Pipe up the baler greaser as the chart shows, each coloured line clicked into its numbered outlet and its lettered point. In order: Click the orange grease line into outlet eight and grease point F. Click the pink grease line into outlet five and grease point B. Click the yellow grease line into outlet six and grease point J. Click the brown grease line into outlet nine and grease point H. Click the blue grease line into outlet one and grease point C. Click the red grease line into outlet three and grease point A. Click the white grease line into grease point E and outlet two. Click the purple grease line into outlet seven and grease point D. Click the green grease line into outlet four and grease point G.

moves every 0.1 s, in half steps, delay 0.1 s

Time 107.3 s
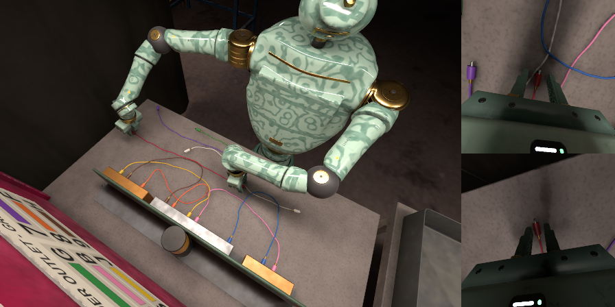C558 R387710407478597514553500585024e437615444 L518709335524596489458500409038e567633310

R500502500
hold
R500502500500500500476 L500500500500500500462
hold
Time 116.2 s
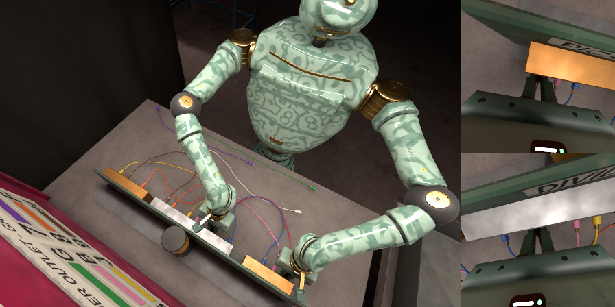C558 R488699289487596477414500550012e468619362 L550698253487597478414500551012e617613286

R499498498498500501500 L497498499500500500500
R500498500 L499498503502500499500
R501498502500498500500 L500498504
R501498502 L500498504
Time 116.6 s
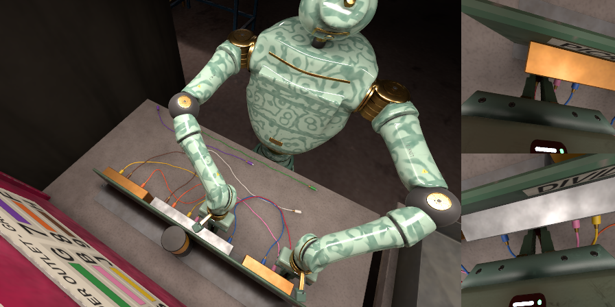C558 R488699289487596477414500550012e467619362 L550698253488597479414501550012e618613286

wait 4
R502498503
hold
hold
R502498503499500498513 L500498504500502500512
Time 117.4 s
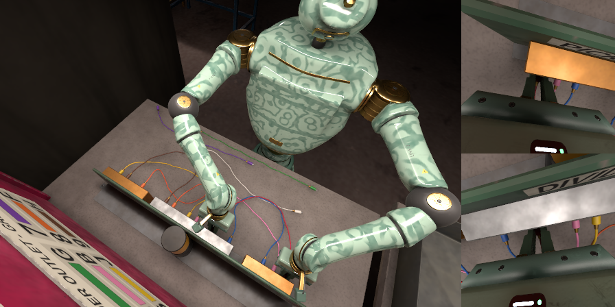C558 R488699289487596477413500550012e467619363 L550698253488597478414501550012e618613286

hold
R502498503500500500500
hold
hold
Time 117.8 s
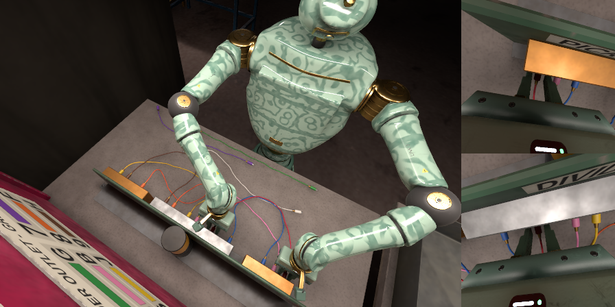C558 R488699290487596477413501550025e467619363 L550698253488597478414501551024e618613286

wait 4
R500500500
hold
hold
R500498500
hold
L501498502
R500492504 L503486505
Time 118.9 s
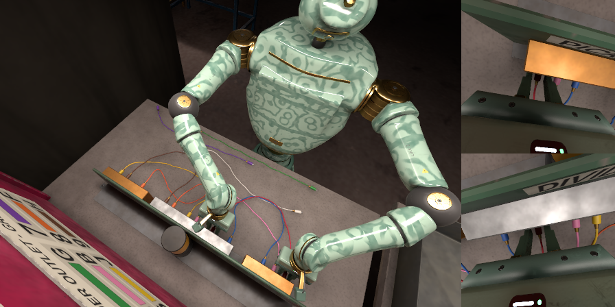C558 R488699290487596477413500550025e467619363 L550698253488597479414501551024e618613286

R501482506 L504472507500498500500
R502472508 L508460514500490500500
R503466512 L515456521502480499500
R498460527500502500500 L517462525500472500500
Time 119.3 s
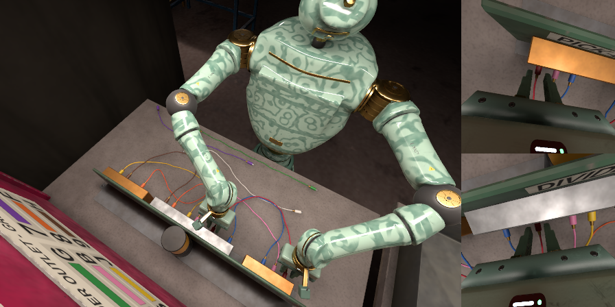C558 R489695291487596477413500550025e466616363 L551692255489597478412500547024e620610286

R492462545500504500500 L519474528500464500500
R484472559500506500500 L522484531500462500500
R478486567500508500500 L523490533500462500500
R474496572500508500500 L524496535500462500500
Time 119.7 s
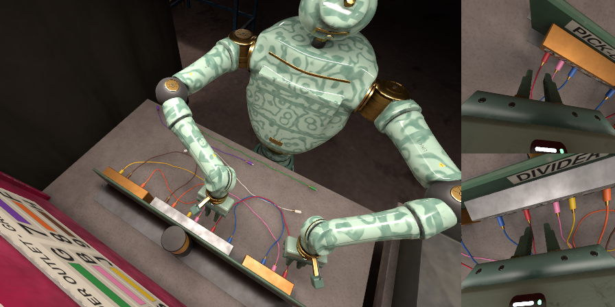C558 R487688301486596477415501553025e459610369 L555687261494597476403500523024e624605286

R472500573501506502500 L523500533500462500500
R472504573503506501500 L523502533500462500500
R472504573502508499500 L524502535502462499500
R471504572500508500500 L525502534502462499500
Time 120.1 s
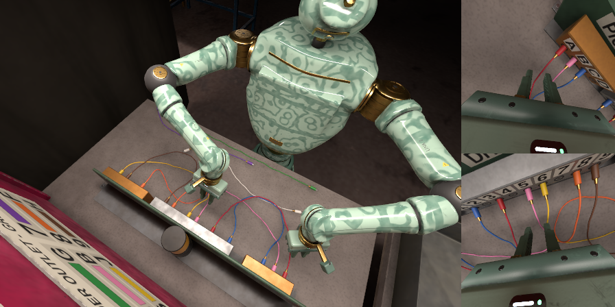C558 R481689316485596478418500557025e450608379 L560687268501597475400500495024e626605287

R471504572501506502500 L525502534499462498500
R472504573503506501500 L524502532499462498500
R472504573502508499500 L523502533500462500500
R471504572500508500500 L523502533500462500500
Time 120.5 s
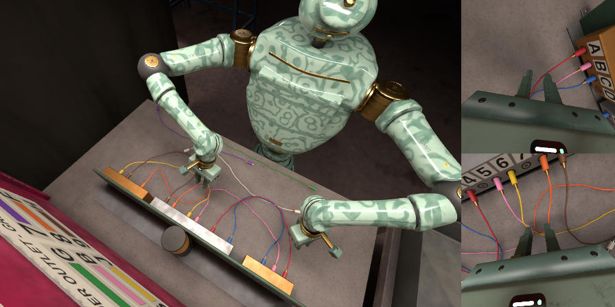C558 R476689332484596479421500561025e442607391 L566688275508597476406500467024e627605287

R472506573501508502500 L524504535500462500500
R474504572501506502500 L525504534502462499500
R474504572502506499500 L525502534501462497500
R472504573502508499500 L524502535499462498500
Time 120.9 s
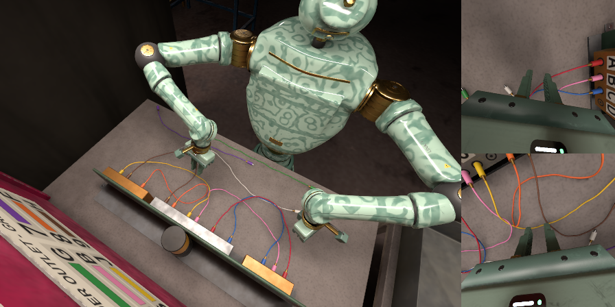C558 R470690347483596480424500565025e437607405 L571689282514597480419500442024e629607287

R471504572501508502500 L524502535500462500500
R476504564501506502500 L525502534500462500500
R480504555500504500500 L524502532500462500500
R483502545500504500500 L524504532499464498500
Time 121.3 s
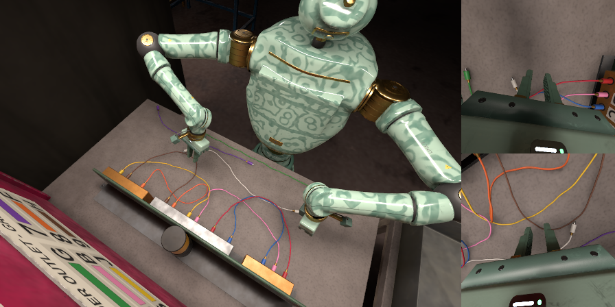C558 R465691361482596481427500569025e434607421 L576689289520597484438500421024e631609287

R485502537 L524504535501466497500
R491502527503502501500 L522502531502476499500
R493500516 L517500525500488500500
L510500513500496500500
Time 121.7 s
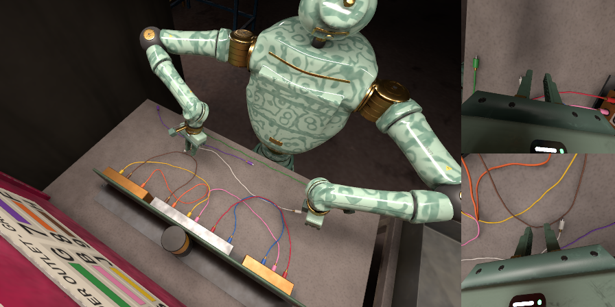C558 R462692368482597482429500570025e434608431 L580690295523597489456500410024e634611288

hold
hold
hold
L501500502 B497494500
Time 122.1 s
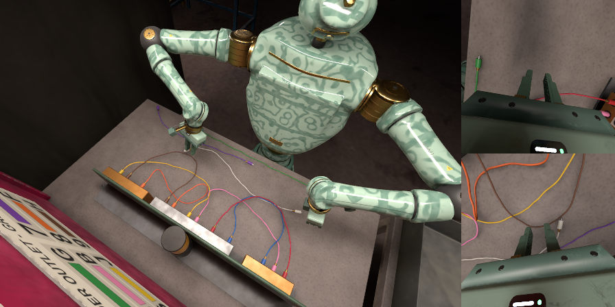C558 R462692369482597482429500570025e434608432 L581690296523597489457500410024e635611288

B492485500
R499500506 B487476500
B486473500
B488475500
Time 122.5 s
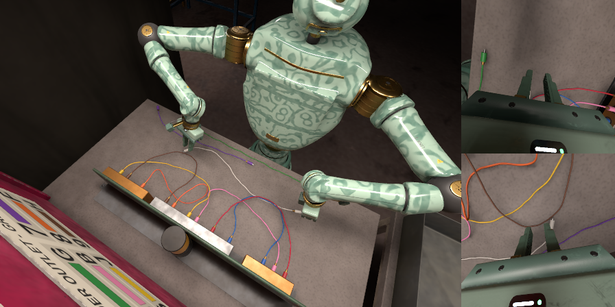C558 R458692376482597482429499570025e431608437 L577690303523597489457501410024e632611294

B492484500
R501498494500500500500
R504498495
R503498498
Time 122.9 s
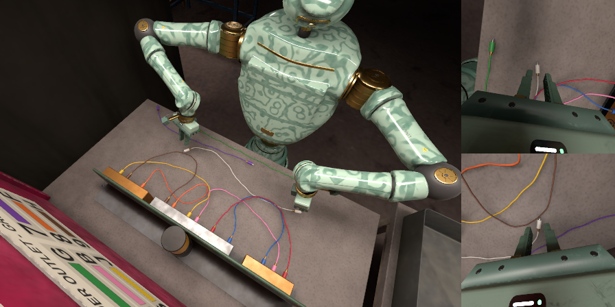C558 R454692381482597482429500570025e427608445 L573690309523597489457500410024e627611300

hold
hold
hold
hold
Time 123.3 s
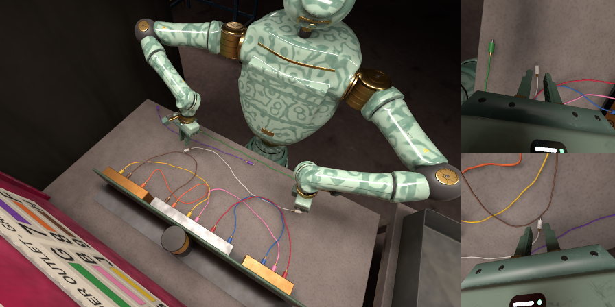C558 R455692381482597482429500570025e427608444 L574690308523597489457500410024e627611300

R502506499500508500500 L502506499500492500500
R500514500500516500500 L500514500500484500500
R500518500500524500500 L500520500500476500500
R500520500500528500500 L500520500500472500500
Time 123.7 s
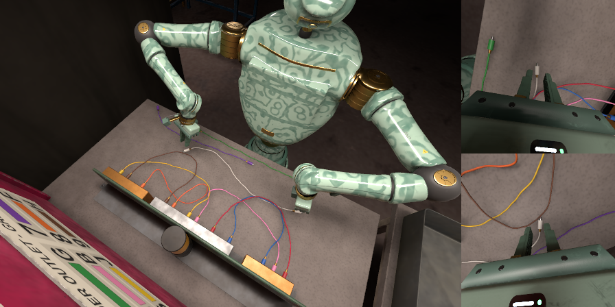C558 R455694381480597483434500575025e427609443 L574692308524597491464501407024e627612300

R500518500500524500500 L500518500500476500500
R501514502500518500500 L500514500498482501500
R501508502
hold
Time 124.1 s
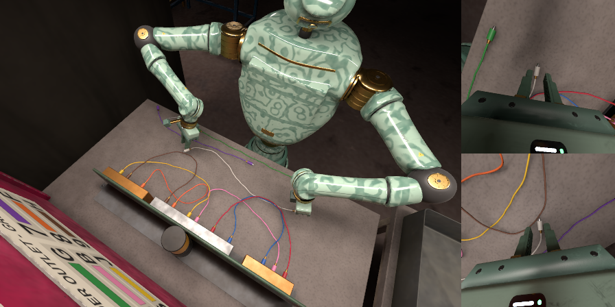C558 R455697381478597487447499585025e427611438 L574696308525597495479500402024e627616300

L501500502500500500500
hold
L500500500
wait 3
R502508503499504498500 L500510500
R503520505499508498500 L498522501
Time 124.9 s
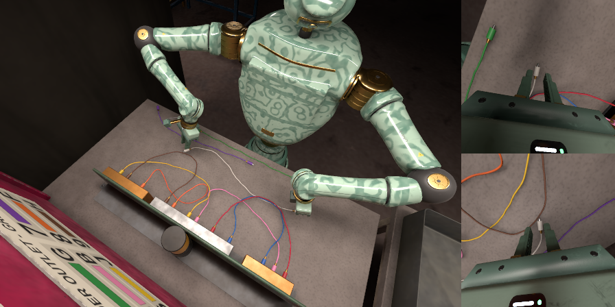C558 R455697381478597487447499585025e427611438 L574696308525597495479500402024e627616300

R503536505500512500500 L498536504500498500500
R502544503498514501500 L498544501499496498500
R502540503498512501500 L500542500
R501530502 L498532501
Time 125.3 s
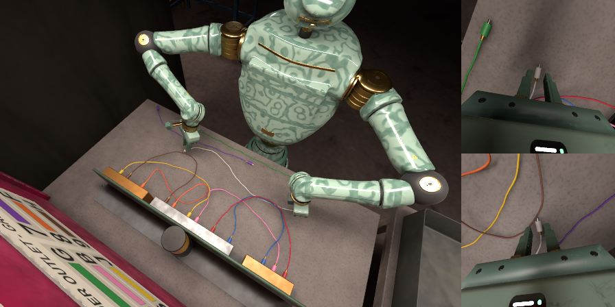C558 R455704382477597488454500589025e427615435 L573703308526597495481500402024e625620300

R500522500499500498500 L499522503
R501516502 L500516500
R500508500 L500508500
hold
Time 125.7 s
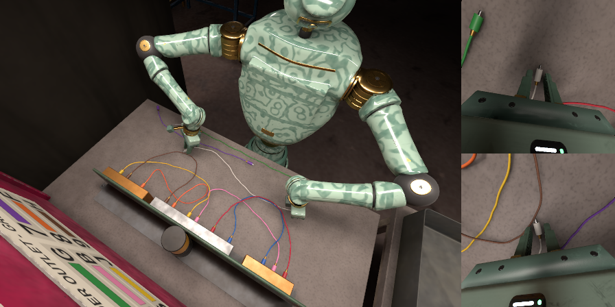C558 R455710382477597488456501590025e427618434 L573709308526596495481500402024e623623301

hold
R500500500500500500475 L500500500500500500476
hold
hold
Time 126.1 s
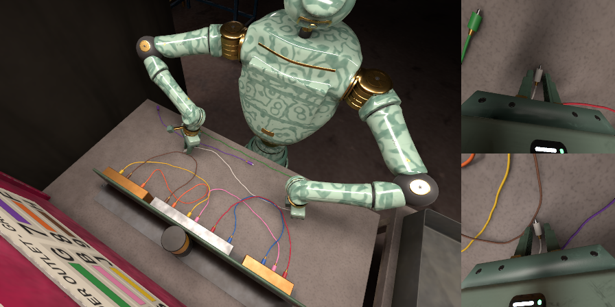C558 R455710382477597488456501590017e427618434 L573709308526596495481500402012e623624301

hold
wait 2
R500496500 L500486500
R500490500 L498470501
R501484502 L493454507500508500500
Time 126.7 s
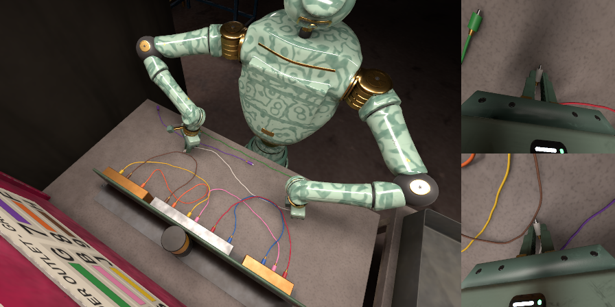C558 R455710382477597488456501590012e427618434 L573708308526596495481500402011e623623301

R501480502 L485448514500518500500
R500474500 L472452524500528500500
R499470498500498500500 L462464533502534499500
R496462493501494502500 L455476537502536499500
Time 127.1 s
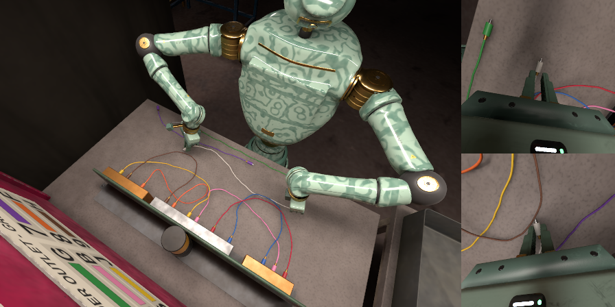C558 R455706382477597488456501590012e427616435 L570698311525597492470499405005e621617299

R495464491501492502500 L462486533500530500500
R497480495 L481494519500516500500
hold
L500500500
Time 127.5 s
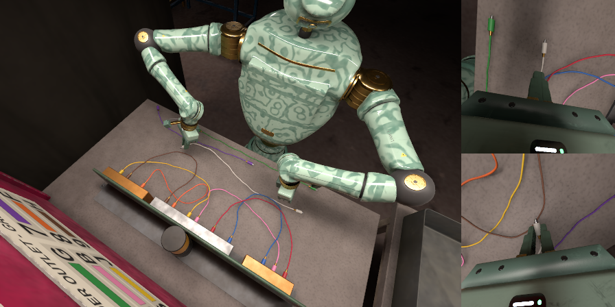C558 R454699381477597487453500588012e427613437 L562695317523596487451500413000e612615298

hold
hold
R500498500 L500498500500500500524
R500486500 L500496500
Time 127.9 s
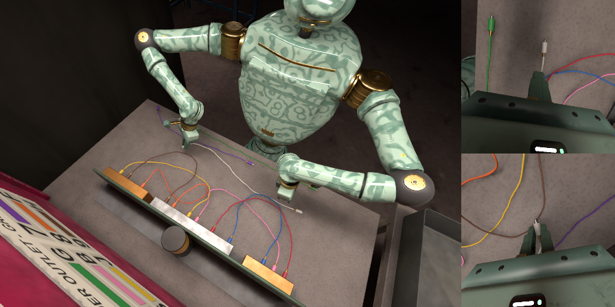C558 R454699381477597488453500588012e427613437 L562695317523596487451500413000e612615298

R498474497 L500494500
R489466478500496500500 L501490502
R478464457500490500500 L501484502
R466468434500480500500 L499480498
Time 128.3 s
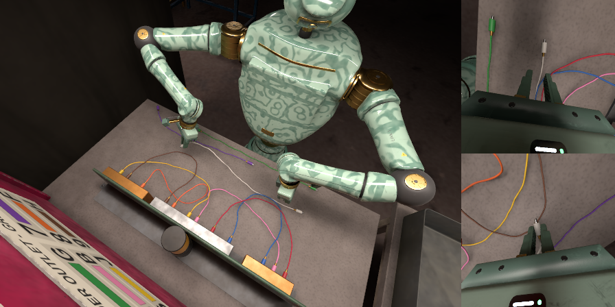C558 R453695379477597487451500587012e427611437 L562694317523596487451500413024e612615298

R458476416500472500500 L498478497
R452484407500466500500 L497476495
R452490407498466501500 L498474492
R452492407498466501500 L493474488
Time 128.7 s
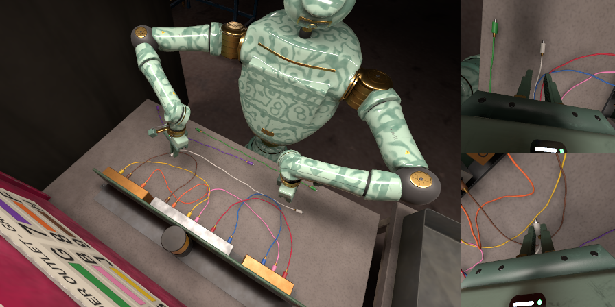C558 R445690362480597484436500577012e427607430 L562689317523596487451500413024e613612298

R454494409498466501500 L492478486
R455504411498468501500 L492482486
R459518417498470501500 L493486485
R469532437498480501500 L493490488
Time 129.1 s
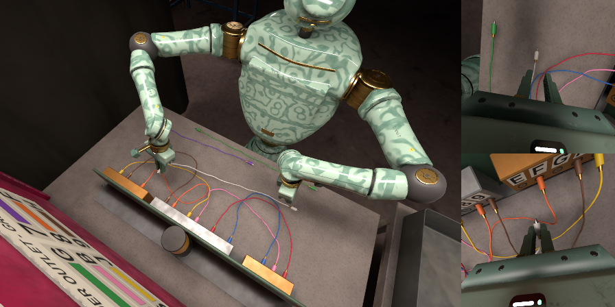C558 R434690343485597479419500559012e429607419 L560684314523596487451500413024e613609298

R480542460500490500500 L494494490
R489540481 L496496493
R495528491 L498496497
R499514498
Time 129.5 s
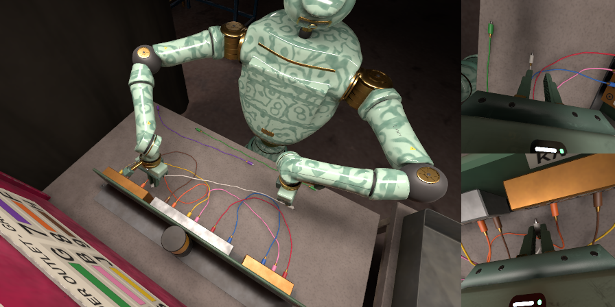C558 R429697333487597478414500551012e432613410 L559683312523596487451500413024e612608298

hold
hold
hold
hold
R497500495498500501500
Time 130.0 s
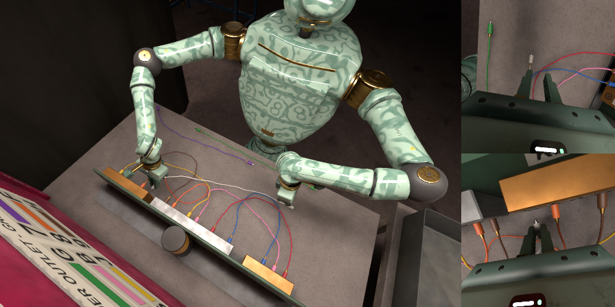C558 R429699333487597477414500551012e432614409 L559683311523596487451500413024e612607298

R493500488
R493500485
R493500485
R492498486
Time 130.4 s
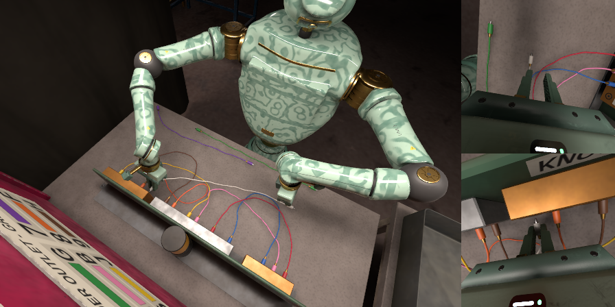C558 R427699330487596477414500551012e433614408 L559683311523596487451500413024e612607298

R492498486
R495498491
hold
L499500498
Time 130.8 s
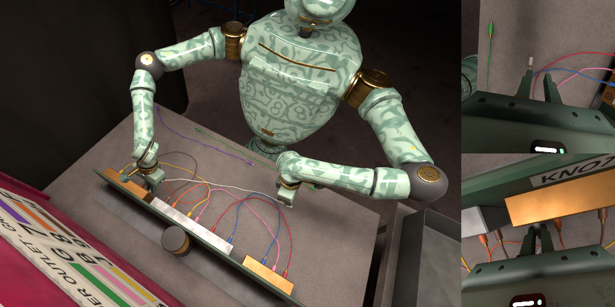C558 R426699328487597477414500551012e434615405 L559683312523596487451500413024e612607298

hold
hold
R493500488497500502500
R490502483495500503500
R489502481495500503500
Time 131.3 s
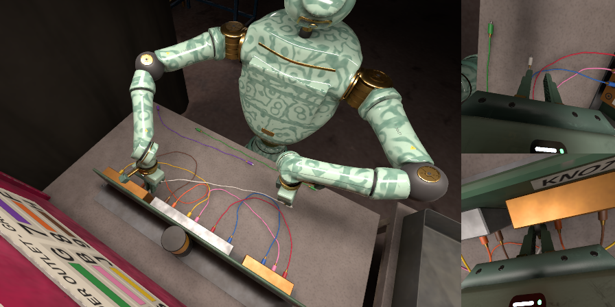C558 R426699328486596477414500551012e434615405 L559683312523596487451500413024e612607298

R490502483496500505500
hold
hold
R494500494498500501500
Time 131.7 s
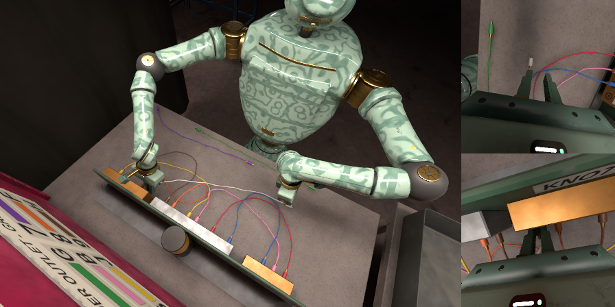C558 R425699327485596476414499551012e435615404 L559682312523596487451500413024e612607298

R497500499500500500500
R501500502
R502500503500500500500
R502500503
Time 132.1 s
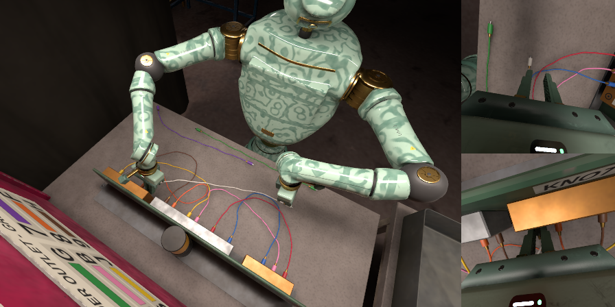C558 R425699327485596477414499551012e434615405 L559683311523596487451500413024e612607298

hold
hold
R502500503502500499513
hold
hold
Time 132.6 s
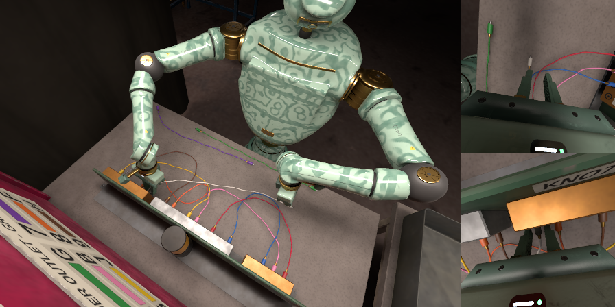C558 R426699327486596477414500551025e434615405 L559683311523596487451500413024e612607298

hold
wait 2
R502488503 L503502501
R504474507 L504506502
R507460515498506501500 L507512503
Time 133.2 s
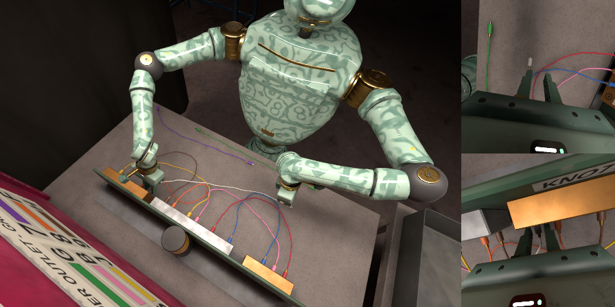C558 R426698328486596477414499551025e434614405 L559683311523596487451500413024e612607298

R510456520500516500500 L510516505
R512460523500526500500 L512522509
R516470526499532498500 L514526508498498501500
R518478529499534498500 L516528507
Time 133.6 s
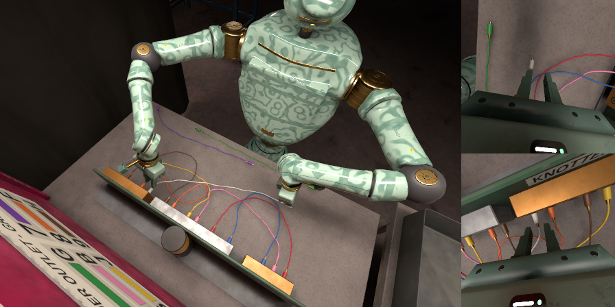C558 R428690332483596479422500563025e432609409 L561687313523596487451500413024e613610298

R516482530500536500500 L514528508501498502500
R517486532502538499500 L514526508
R518488533502536499500 L513520506500498500500
R519490535500534500500 L510516505
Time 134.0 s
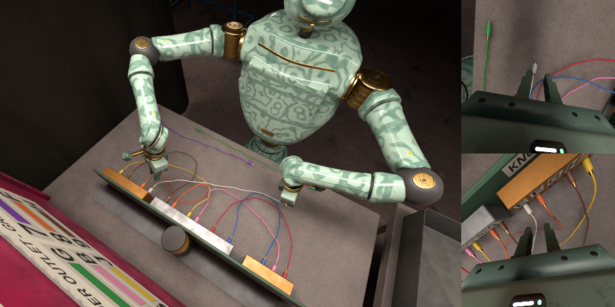C558 R432686338478596484441500581025e431606412 L564693314523597488452500412024e615613298

R520492537500532500500 L505512504
R516494530500522500500 L504508502
R513496520500510500500 L504506502
R507498512
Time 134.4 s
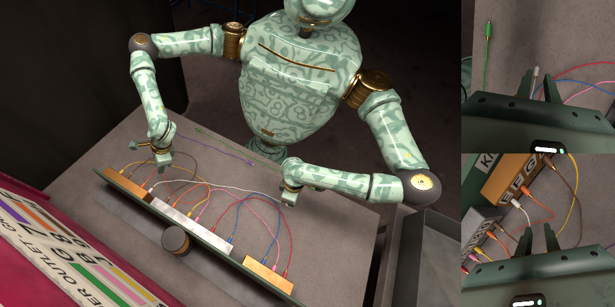C558 R436685345475596488458500591025e430605415 L565696314523597487453500412024e616615299

hold
hold
hold
hold
L498508501500498500500
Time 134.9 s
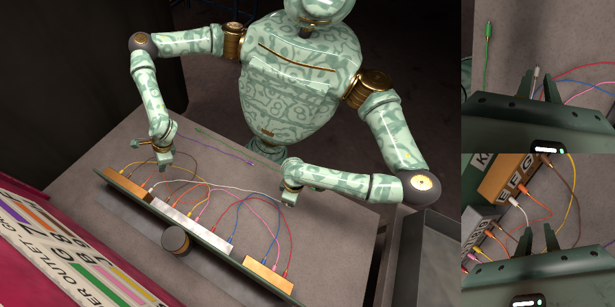C558 R436684346475596488458500591025e430604416 L565696314523597487453500412024e616615299

L498522501500496500500
L498536504500494500500
L498544504500494500500
L499542503500496500500
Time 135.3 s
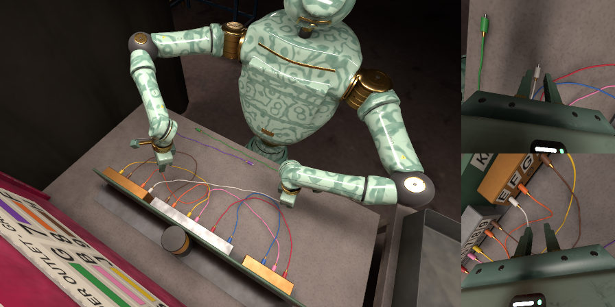C558 R436684346475596488458500591025e430605416 L565701315523597488455500410024e615618299

L501532502
L500522500
L500516500
L500508500
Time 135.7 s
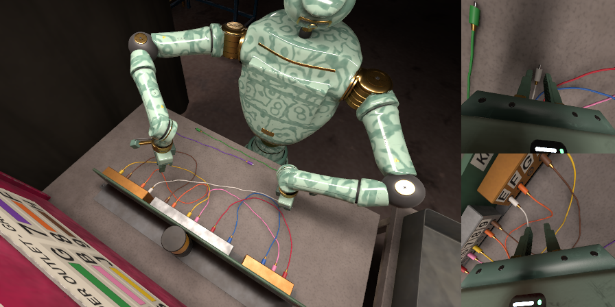C558 R436684346475596488458500591025e430605416 L565708315524597489457500410024e613623299

hold
L501500502
L501500502501498502476
hold
L500498500500500500500
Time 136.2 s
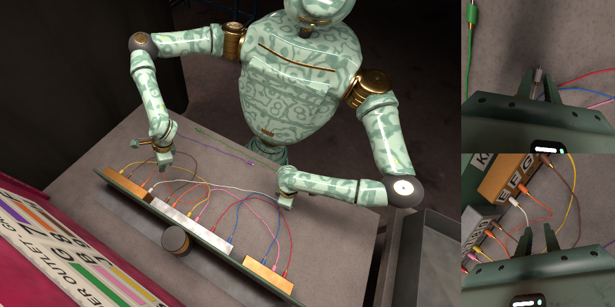C558 R436684346475596488458500591025e430605416 L565709315523597489457500410024e614624300

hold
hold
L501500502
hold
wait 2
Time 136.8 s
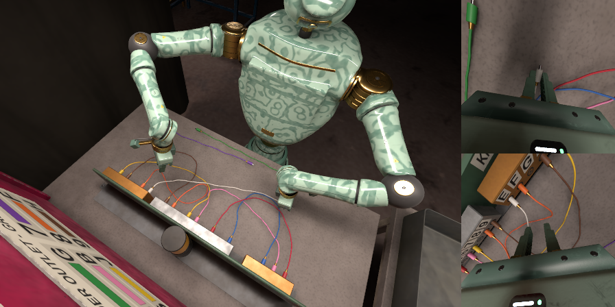C558 R436684346475596488458500591025e430605416 L565709315523597489457500410012e613624300

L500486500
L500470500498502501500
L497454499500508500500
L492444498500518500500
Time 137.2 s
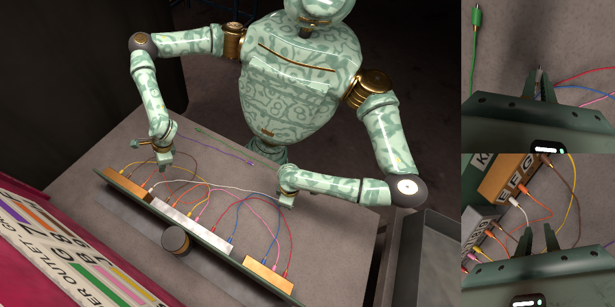C558 R436684346475596488458500591025e430605416 L565705315523597488456499410012e614622299

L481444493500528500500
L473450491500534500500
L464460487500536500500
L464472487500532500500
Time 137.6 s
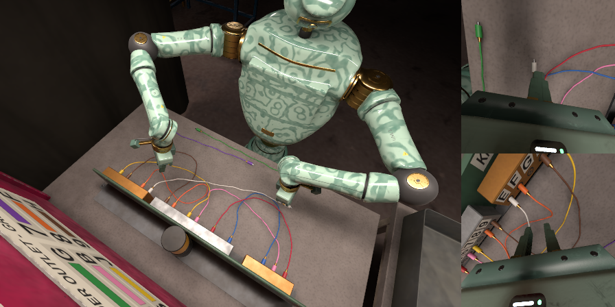C558 R436684346475596488458500591025e430605416 L560694313520597484438499422000e613614298

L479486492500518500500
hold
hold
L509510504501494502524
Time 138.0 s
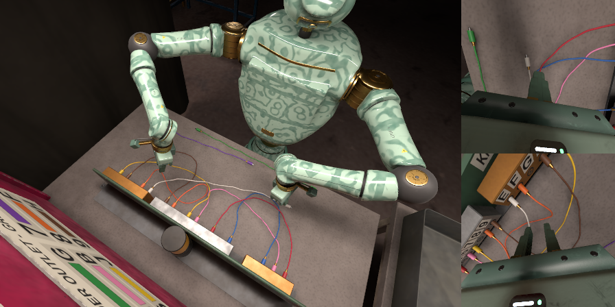C558 R436684346475596488458500591025e430605416 L556691312518597482429500429000e609610298

L518520506502488503500
L524528509505478504500
L524532509507468507500
L521538508506464510500
